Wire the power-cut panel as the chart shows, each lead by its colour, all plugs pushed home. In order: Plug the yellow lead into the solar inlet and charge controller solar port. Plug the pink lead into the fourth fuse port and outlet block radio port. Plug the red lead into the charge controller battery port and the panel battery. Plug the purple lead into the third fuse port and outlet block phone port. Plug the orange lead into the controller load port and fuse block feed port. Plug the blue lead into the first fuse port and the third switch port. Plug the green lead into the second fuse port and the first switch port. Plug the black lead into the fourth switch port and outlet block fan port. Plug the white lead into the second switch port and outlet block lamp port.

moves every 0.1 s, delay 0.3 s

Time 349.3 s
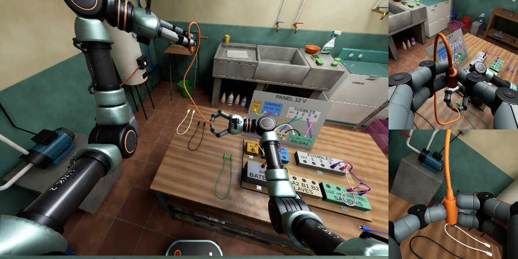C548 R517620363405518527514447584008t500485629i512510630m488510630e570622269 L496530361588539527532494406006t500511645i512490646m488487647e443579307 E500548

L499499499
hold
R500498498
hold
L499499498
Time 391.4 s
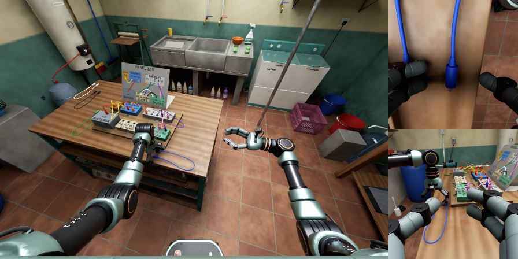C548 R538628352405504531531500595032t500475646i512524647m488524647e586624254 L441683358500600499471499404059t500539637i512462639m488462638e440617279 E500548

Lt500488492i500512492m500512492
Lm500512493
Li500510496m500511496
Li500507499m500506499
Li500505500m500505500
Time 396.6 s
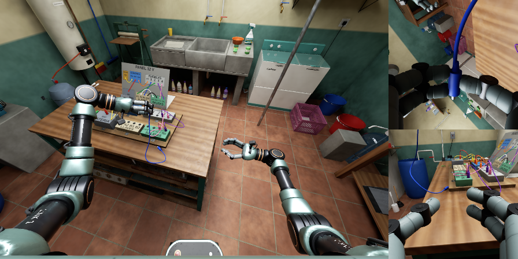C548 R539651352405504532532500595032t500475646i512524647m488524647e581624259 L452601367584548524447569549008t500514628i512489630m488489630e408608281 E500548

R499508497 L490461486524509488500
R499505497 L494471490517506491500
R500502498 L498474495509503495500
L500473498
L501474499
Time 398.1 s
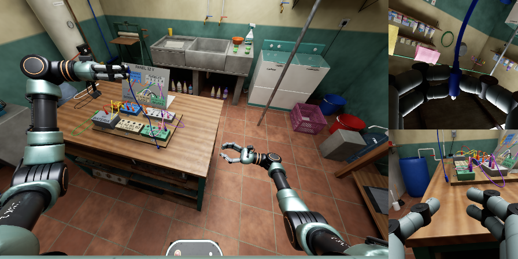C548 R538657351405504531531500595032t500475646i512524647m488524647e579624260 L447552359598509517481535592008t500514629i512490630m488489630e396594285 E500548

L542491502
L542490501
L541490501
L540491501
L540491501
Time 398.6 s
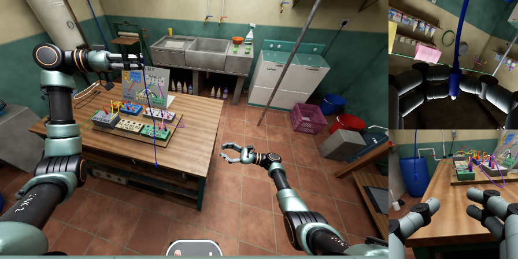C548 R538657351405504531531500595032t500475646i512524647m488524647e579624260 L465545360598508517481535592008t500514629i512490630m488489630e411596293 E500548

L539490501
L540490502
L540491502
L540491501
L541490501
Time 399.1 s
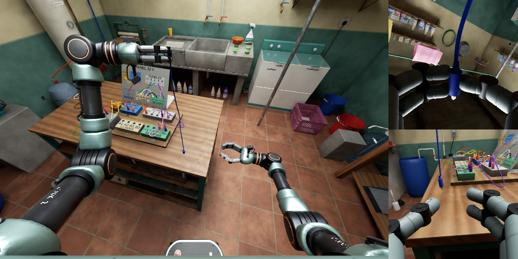C548 R538657351405504531531500595032t500475646i512524647m488524647e579624260 L484541361598508517481535592008t500514629i512490630m488489630e427595298 E500548

L537491501
L523494500
L507497499
hold
hold
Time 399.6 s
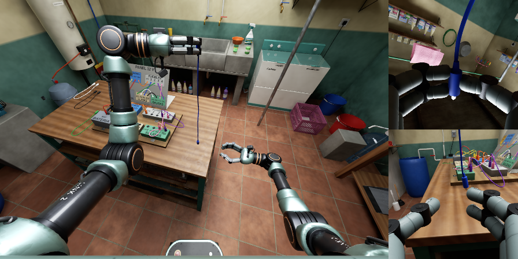C548 R538657351405504531531500595032t500475646i512524647m488524647e579624260 L506537363598508517481535592008t500514629i512490630m488489630e447592301 E500548

hold
hold
hold
hold
hold
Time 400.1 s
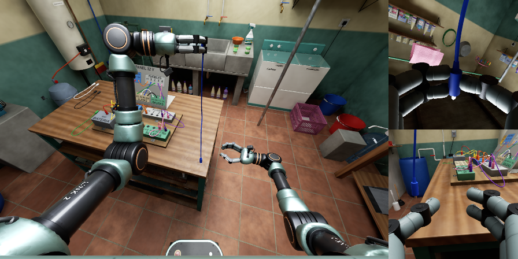C548 R538657351405504531531500595032t500475646i512524647m488524647e579624260 L508536363598508517481535592008t500514629i512490630m488489630e449591301 E500548

R499498499
hold
hold
hold
hold
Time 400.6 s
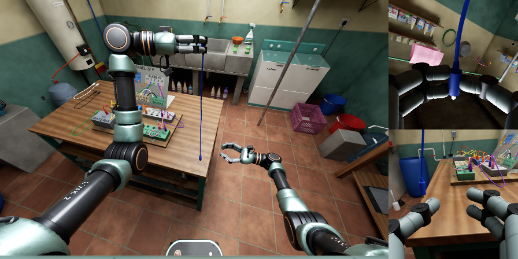C548 R538657351405504531531500595032t500475646i512524647m488524647e579624260 L508536363598508517481535592008t500514629i512490630m488489630e449591301 E500548

hold
hold
hold
hold
hold
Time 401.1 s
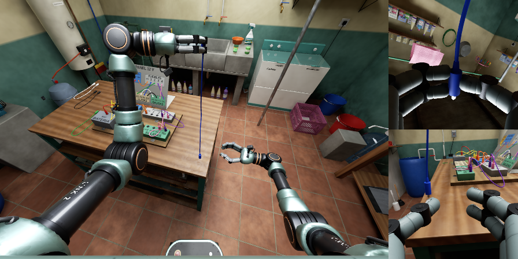C548 R538657351405504531531500595032t500475646i512524647m488524647e579624260 L508536363598508517481535592008t500514629i512490630m488489630e449591301 E500548

hold
hold
hold
hold
hold
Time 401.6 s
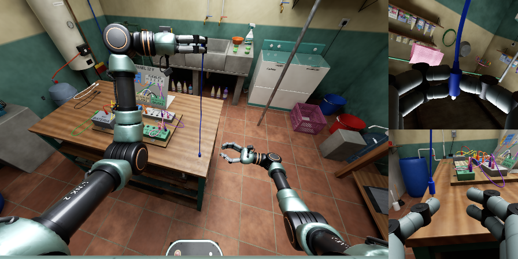C548 R538657351405504531531500595032t500475646i512524647m488524647e579624260 L508536363598508517481535592008t500514629i512490630m488489630e449591301 E500548

hold
hold
hold
hold
hold
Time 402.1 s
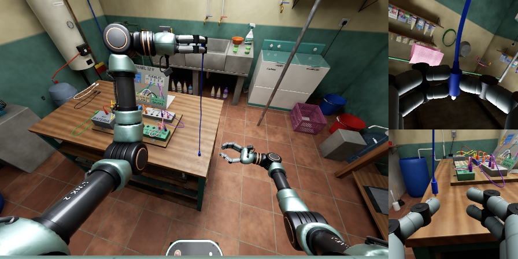C548 R538657351405504531531500595032t500475646i512524647m488524647e579624260 L508536363598508517481535592008t500514629i512490630m488489630e449591301 E500548

hold
hold
hold
hold
hold
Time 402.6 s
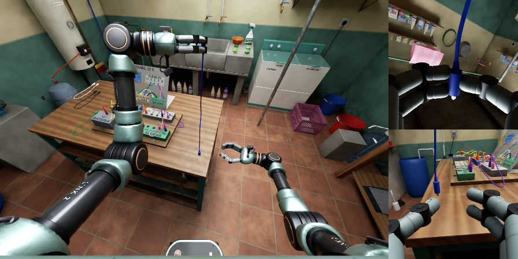C548 R538657351405504531531500595032t500475646i512524647m488524647e579624260 L508536363598508517481535592008t500514629i512490630m488489630e449591301 E500548

hold
hold
hold
hold
hold
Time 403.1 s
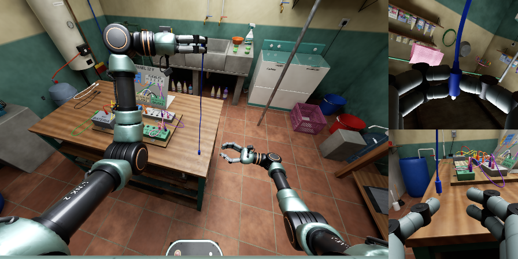C548 R538657351405504531531500595032t500475646i512524647m488524647e579624260 L508536363598508517481535592008t500514629i512490630m488489630e449591301 E500548

hold
hold
hold
hold
hold
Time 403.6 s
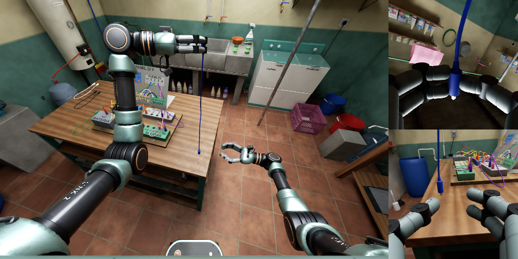C548 R538657351405504531531500595032t500475646i512524647m488524647e579624260 L508536363598508517481535592008t500514629i512490630m488489630e449591301 E500548

hold
hold
hold
hold
hold
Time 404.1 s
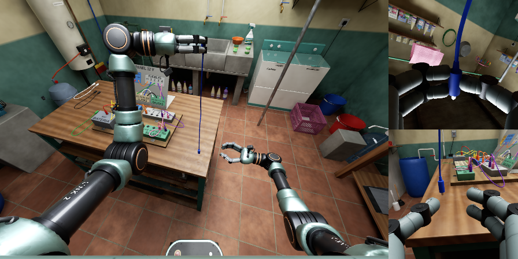C548 R538657351405504531531500595032t500475646i512524647m488524647e579624260 L508536363598508517481535592008t500514629i512490630m488489630e449591301 E500548

hold
hold
hold
hold
hold
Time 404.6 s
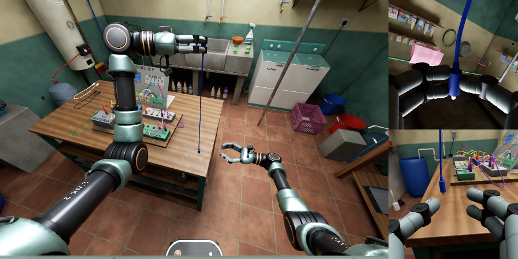C548 R538657351405504531531500595032t500475646i512524647m488524647e579624260 L508536363598508517481535592008t500514629i512490630m488489630e449591301 E500548

hold
hold
R484500497499498495500
R467501496496497489500
R451500498495499483500
R445498503496501481500
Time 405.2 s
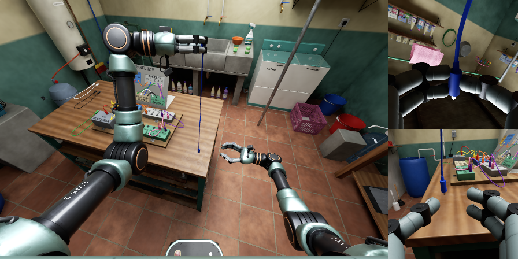C548 R536657351405507530530500595032t500475646i512524647m488524647e578624259 L508536363598509517481535592008t500514629i512490630m488489630e449591301 E500548

R453498506499502486500
R468500507500502492500
R485501504
hold
hold
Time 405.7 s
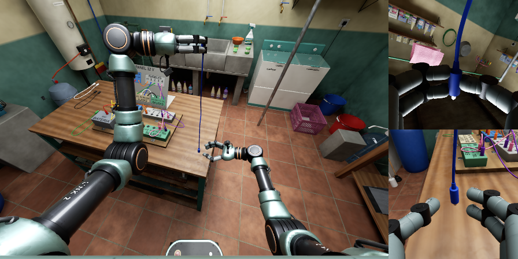C548 R514658352410531530531498595032t500475646i512524647m488524647e566628256 L508536363598508517481535592008t500514629i512490630m488489630e449591301 E500548

R500499498
hold
hold
hold
R499500499
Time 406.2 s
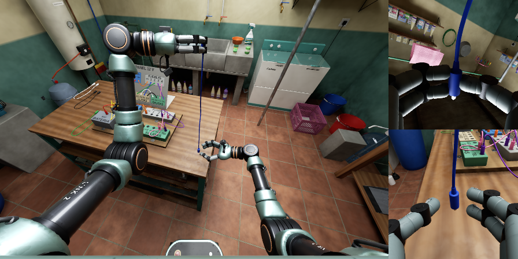C548 R512659353410532530531498595032t500475646i512524647m488524647e562628256 L508536363598509517481535592008t500514629i512490630m488489630e449591301 E500548

hold
hold
hold
hold
hold
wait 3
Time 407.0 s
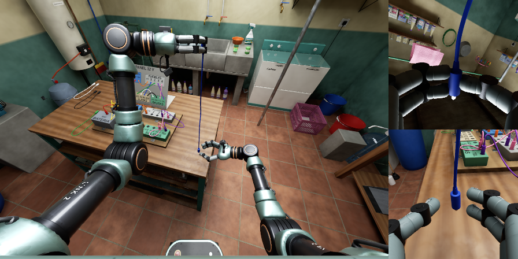C548 R511659353410532530531498595032t500475646i512524647m488524647e562628256 L508536363598508517481535592008t500514629i512490630m488489630e449591301 E500548

hold
R491502504499500497500t500503499i500498499m500497499
R484504509499500494500t500506499i500495499m500495499
R486502507t500505500i500495500m500494500
R494501502t500504500
Rt500504500i500496500m500496500
Rt500504500i500496500m500495500
Rt500504500i500495500m500495500
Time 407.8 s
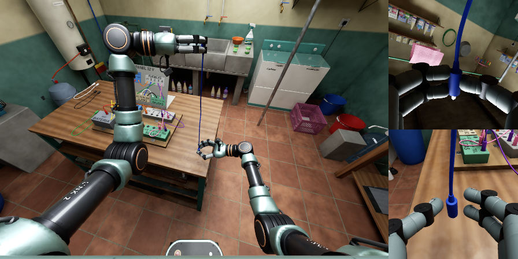C548 R507661356412537530531497595023t500480645i512520646m488519647e558627259 L508536363598508517481535592008t500514629i512490630m488489630e449591301 E500548

Rt500504500m500495500
Rt500504500i500496500m500495500
Rt500504500i500495500m500494500
Rt500499500m500499499
Ri500495500m500500499
